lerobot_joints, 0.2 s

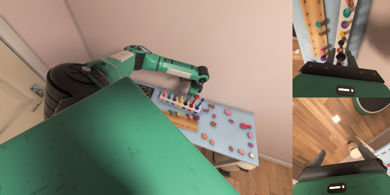R joints -35 103 -5 107 90 -49 21, 409 -560 254, 0 0 -100, 0 100 0, 110. L joints 55 37 -78 79 63 -77 -20, 620 249 146, -1 2 -100, 89 45 0, 37. Torso joints 865. Base. Head 52 57. Camera 99 54 862, 33 43 -84, 79 -62 0
{"right_j1.pos": -34.6, "right_j2.pos": 103.5, "right_j3.pos": -4.8, "right_j4.pos": 107.0, "right_j5.pos": 89.9, "right_j6.pos": -48.5, "right_j7.pos": 20.7, "right_grip.pos": 100, "left_j1.pos": 54.8, "left_j2.pos": 36.8, "left_j3.pos": -77.8, "left_j4.pos": 79.2, "left_j5.pos": 63.5, "left_j6.pos": -76.7, "left_j7.pos": -20.2, "left_grip.pos": 34, "t1.pos": 864.9, "forward.pos": 0.0, "left.pos": 0.0, "turn_left.pos": 0.0, "pan.pos": 52.0, "tilt.pos": 57.1}

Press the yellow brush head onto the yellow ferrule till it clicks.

{"right_j1.pos": -34.6, "right_j2.pos": 103.5, "right_j3.pos": -4.7, "right_j4.pos": 107.0, "right_j5.pos": 89.9, "right_j6.pos": -48.5, "right_j7.pos": 20.8, "right_grip.pos": 100, "left_j1.pos": 55.0, "left_j2.pos": 37.1, "left_j3.pos": -77.6, "left_j4.pos": 79.7, "left_j5.pos": 63.6, "left_j6.pos": -77.1, "left_j7.pos": -20.0, "left_grip.pos": 34, "t1.pos": 865.0, "forward.pos": 0.0, "left.pos": 0.0, "turn_left.pos": 0.0, "pan.pos": 52.0, "tilt.pos": 57.1}
